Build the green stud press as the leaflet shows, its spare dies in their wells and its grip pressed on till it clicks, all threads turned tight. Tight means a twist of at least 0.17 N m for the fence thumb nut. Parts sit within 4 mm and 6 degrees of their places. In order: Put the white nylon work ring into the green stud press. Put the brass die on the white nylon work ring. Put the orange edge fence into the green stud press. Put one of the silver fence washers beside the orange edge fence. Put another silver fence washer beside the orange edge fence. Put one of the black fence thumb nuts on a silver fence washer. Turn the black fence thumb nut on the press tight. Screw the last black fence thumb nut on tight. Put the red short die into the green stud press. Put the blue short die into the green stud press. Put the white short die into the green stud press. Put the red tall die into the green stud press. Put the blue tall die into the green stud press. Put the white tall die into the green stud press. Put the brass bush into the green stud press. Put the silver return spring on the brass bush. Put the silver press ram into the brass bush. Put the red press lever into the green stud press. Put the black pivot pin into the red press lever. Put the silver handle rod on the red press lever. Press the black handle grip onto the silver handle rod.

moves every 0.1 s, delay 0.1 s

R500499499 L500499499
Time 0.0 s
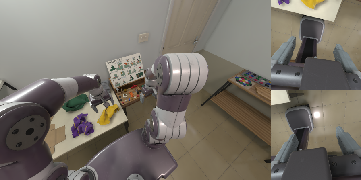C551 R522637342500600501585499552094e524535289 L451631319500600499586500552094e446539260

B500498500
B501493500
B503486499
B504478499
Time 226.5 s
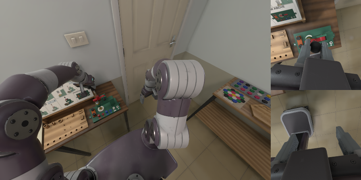C551 R522639342500600501585499552094e524538288 L427615349495592539599500515027e439541261

L499503499503501499500
L500503499
L500504499
L500504499
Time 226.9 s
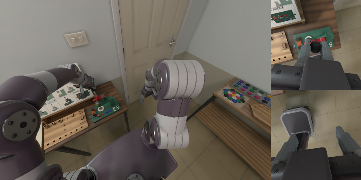C551 R522639342500600501585499552094e524538288 L426617349496591541599498514027e439541261

L500504499
L500503499
L500503499
L500504499
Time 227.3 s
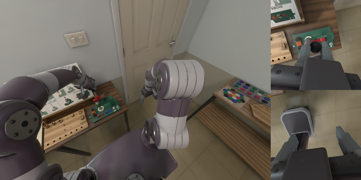C551 R522639342500600501585499552094e524538288 L426619349496591541599498514027e439541261

L500504499
L500504499
L500504499
L500504499
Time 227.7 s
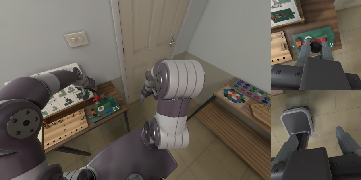C551 R522639342500600501585499552094e524538288 L426621349496591541599498514027e439542262

L500503498
hold
hold
hold
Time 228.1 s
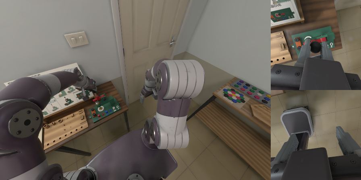C551 R522639342500600501585499552094e524538289 L426622349496591542599498514027e439542262

L499503500
L499505500
L499507499
L500508499
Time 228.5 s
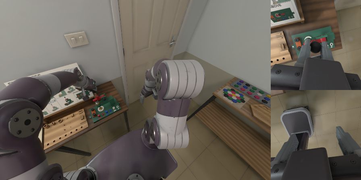C551 R522639342500600501585499552094e524538289 L426622349496591542599498514027e439542262

L500510499
L499512500
L499514499
L499515499
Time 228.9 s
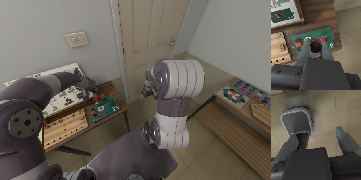C551 R522639343500600501585499552094e524538289 L426622349496590543599498514027e438542262

L499515499
hold
hold
L499511499
L499506499
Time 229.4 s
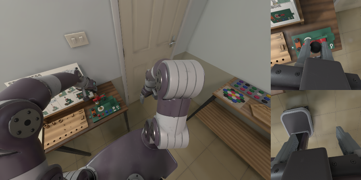C551 R522639343500600501585499552094e524538289 L426622349495590544599498514027e438542262

L499504499
L499502499498500500510
hold
L499501499
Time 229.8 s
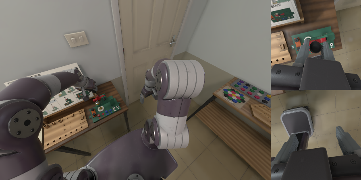C551 R522639342500600501585499552094e524538288 L427622349496591542599498514037e439542262

hold
L500497499
L500492499
L500486499
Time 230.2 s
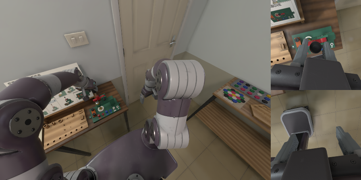C551 R522639342500600501585499552094e524538288 L426621349495591542599499514037e439542262

L500482499
L499482497
L495487488
L489493477
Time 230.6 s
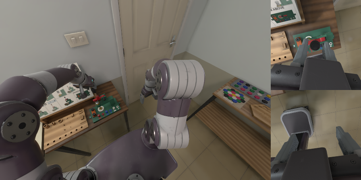C551 R522639342500600500585499552094e524538288 L426615347495591542599499514037e439540258

L485495466
L483495460
L482495460
L483496463
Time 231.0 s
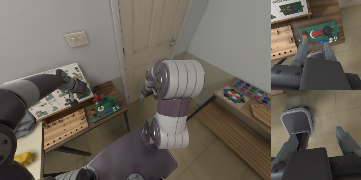C551 R522639342500600501585500552094e524538289 L419613333496591542599498514037e440537246

Re500501500 L486497469e503492479
L490498476
L494499487
hold
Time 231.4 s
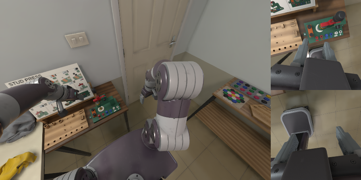C551 R522640342500600501585499552094e524539289 L415613323496591542599498514037e441535239

L499499499
hold
hold
hold
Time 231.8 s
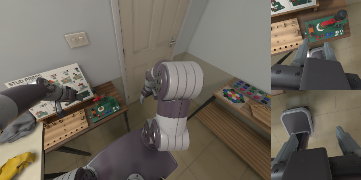C551 R522640342500600501585499552094e524539288 L415613322496591542599498514037e441535238

hold
hold
hold
hold
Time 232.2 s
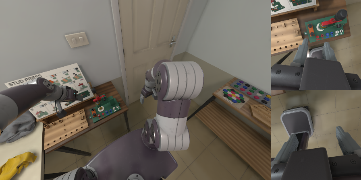C551 R522640342500600501585499552094e524539288 L415613322496591542599499514037e441535238

hold
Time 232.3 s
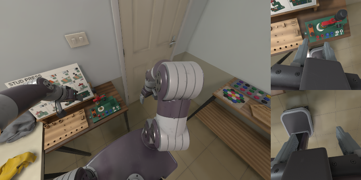C551 R522640342500600501585499552094e524539288 L415613322496591542599499514037e441535238

hold
hold
hold
hold
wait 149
done
